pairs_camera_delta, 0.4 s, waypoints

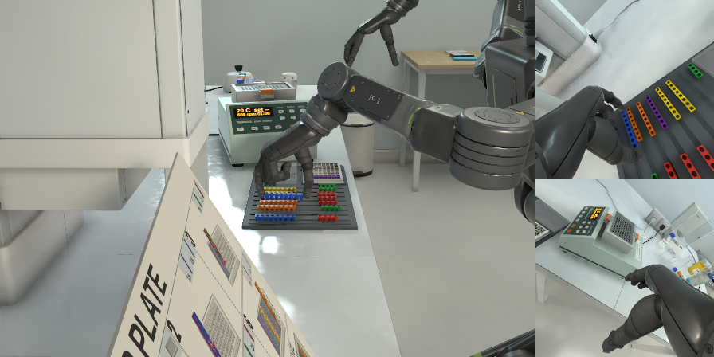R 269 -300 1616, 1 95 31, -100 0 5, 96, tips 15 -12 123, 21 106 124, 4 106 125, -13 107 122, -28 104 102. L 29 24 1155, 1 95 32, 100 1 -5, 46, tips 15 -5 125, 15 -87 125, 6 -44 69, -10 -40 61, -22 -40 56. Base. Camera 1280, -1 -95 -31

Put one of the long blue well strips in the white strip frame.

R: position x=+0 y=+0 z=+1 rotation rx=-0.1 ry=+0.0 rz=+0.0 thumb thumb_x=+0 thumb_y=+0 thumb_z=+0 | L: position x=+41 y=-28 z=+80 rotation rx=-0.1 ry=+0.0 rz=-0.1 grip=-15 thumb thumb_x=+0 thumb_y=-6 thumb_z=+0 index index_x=+0 index_y=+5 index_z=+0 middle middle_x=+0 middle_y=+0 middle_z=+0 ring ring_x=+0 ring_y=+0 ring_z=-1 little little_x=+0 little_y=+0 little_z=+0 | base forward=+0 left=+0 turn_left=+0.0
